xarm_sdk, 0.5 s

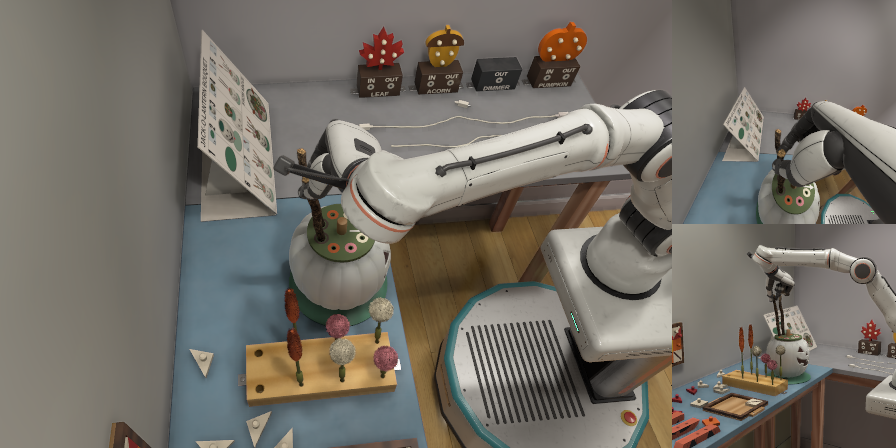R 736 -21 395, 39 -26 -88, -31 -94 14, 0, tips 22 53 176, 23 83 178, 9 64 90, -14 60 80, -31 60 72. Base. Camera 763 539 1057, -8 -58 -81, -100 9 3
arm.set_servo_cartesian([736.0, -20.9, 395.3, 171.3, -26.7, -14.2])
arm.set_gripper_position(0)
arm.move_thumb(21.9, 52.7, 176.3)
arm.move_index(23.0, 83.0, 177.8)
arm.move_middle(9.4, 63.7, 89.6)
arm.move_ring(-14.1, 59.9, 79.5)
arm.move_little(-31.3, 59.6, 72.0)
base.move(0.0, 0.0, 0.0)

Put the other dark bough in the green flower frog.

arm.set_servo_cartesian([735.5, -21.0, 390.5, 171.3, -26.6, -14.3])
arm.move_thumb(22.7, 64.5, 173.1)
arm.move_index(24.7, 71.1, 173.8)
arm.move_middle(9.3, 63.7, 89.4)
arm.move_ring(-14.3, 60.2, 79.4)
arm.move_little(-30.3, 58.9, 72.6)
